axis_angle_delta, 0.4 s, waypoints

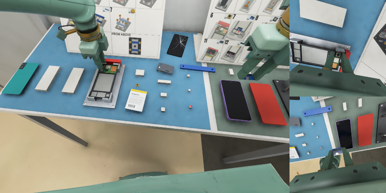R 374 -304 984, 0 0 -100, -19 -98 0, 29. L 573 121 866, -1 0 -100, 98 -22 -1, 23. Base. Camera 175 -7 1258, 51 -5 -86, -11 -99 0

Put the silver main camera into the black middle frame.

right position: 0.0 0.0 0.0; rotation: -0.65 -0.06 -0.76 0.5; gripper: 2.6
left position: 0.2 0.0 0.0; rotation: -0.23 -0.63 0.74 0.6; gripper: 2.7
base: 0.0 0.1 -0.1
